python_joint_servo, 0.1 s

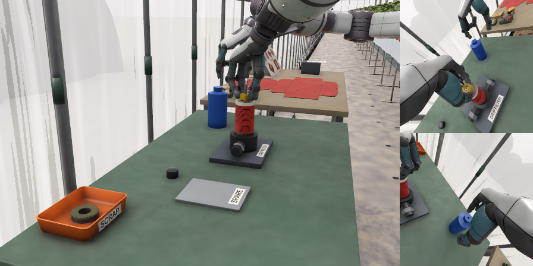R joints 115 48 -76 93 76 -63 15, 858 -196 963, 0 0 -100, 87 50 0, 51, tips 21 9 153, 21 107 155, 8 54 93. L joints 150 38 -123 108 81 -39 42, 761 58 948, -1 2 -100, -82 57 2, 23, tips 22 -36 152, 34 -80 154, 8 -79 153. Torso joints 351. Base. Camera 556 1124 1171, 29 -91 -31, -95 -31 1
right.servo_j([2.015, 0.845, -1.324, 1.622, 1.332, -1.104, 0.267])
right.gripper.move(0.051)
right.move_thumb(0.021, 0.009, 0.153)
right.move_index(0.021, 0.107, 0.155)
right.move_middle(0.008, 0.054, 0.093)
left.servo_j([2.618, 0.668, -2.153, 1.892, 1.412, -0.685, 0.729])
left.gripper.move(0.023)
left.move_thumb(0.022, -0.036, 0.152)
left.move_index(0.034, -0.080, 0.154)
left.move_middle(0.008, -0.079, 0.153)
torso.move(0.351)
base.move(0.000, 0.000, 0.000)

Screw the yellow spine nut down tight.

right.servo_j([2.015, 0.844, -1.324, 1.621, 1.332, -1.105, 0.266])
right.move_middle(0.008, 0.055, 0.092)
left.servo_j([2.538, 0.712, -2.062, 1.834, 1.652, -0.655, 0.254])
left.gripper.move(0.009)
left.move_thumb(0.023, -0.060, 0.145)
left.move_index(0.032, -0.069, 0.151)
left.move_middle(0.008, -0.070, 0.150)
